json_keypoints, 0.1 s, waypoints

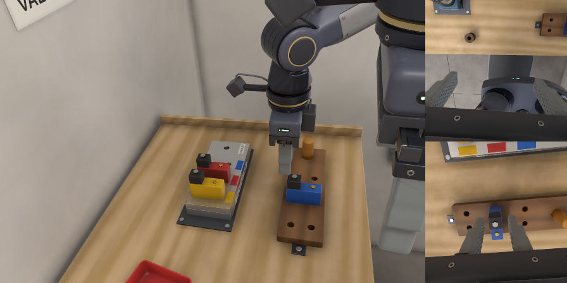R 485 -80 111, 0 0 -100, 7 -100 0, 34. L 357 179 329, 0 0 -100, 0 -100 0, 110. Base. Camera 404 423 540, 32 -74 -60, -94 -33 -10
{"right": {"points": [484.4, -80.6, 230.9, 483.0, -53.4, 110.9, 486.9, -107.4, 110.8]}, "left": {"points": [357.5, 178.6, 448.8, 357.3, 113.6, 328.8, 357.2, 243.6, 328.7]}, "base": [0.0, 0.0, 0.000]}

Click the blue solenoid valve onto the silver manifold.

{"right": {"points": [468.5, -80.4, 229.2, 466.8, -53.6, 109.2, 470.5, -107.6, 109.3]}, "left": {"points": [357.4, 178.5, 448.9, 357.3, 113.6, 328.9, 357.3, 243.6, 328.9]}, "base": [-0.4, -0.3, 0.000]}
